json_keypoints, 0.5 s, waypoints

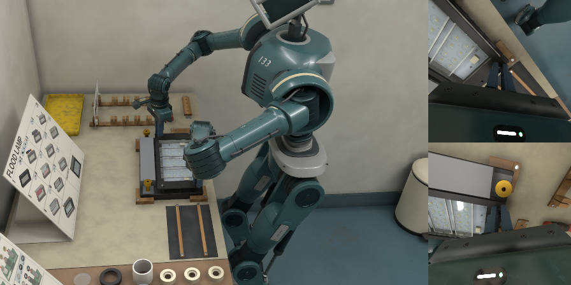R 417 -202 65, 0 0 -100, 42 -91 0, 8. L 298 89 64, 0 0 -100, -58 82 0, 8. Base. Camera 462 1297 1124, -14 -80 -59, -99 12 7
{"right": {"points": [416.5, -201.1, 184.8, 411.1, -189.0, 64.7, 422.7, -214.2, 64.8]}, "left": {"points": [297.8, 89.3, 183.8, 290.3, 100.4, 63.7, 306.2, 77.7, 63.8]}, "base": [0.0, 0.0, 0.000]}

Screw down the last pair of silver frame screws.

{"right": {"points": [415.7, -201.8, 184.7, 422.4, -194.9, 64.7, 409.6, -210.3, 64.8]}, "left": {"points": [297.8, 90.3, 183.7, 304.5, 98.3, 63.7, 293.2, 81.8, 63.7]}, "base": [-0.1, 0.0, 0.000]}
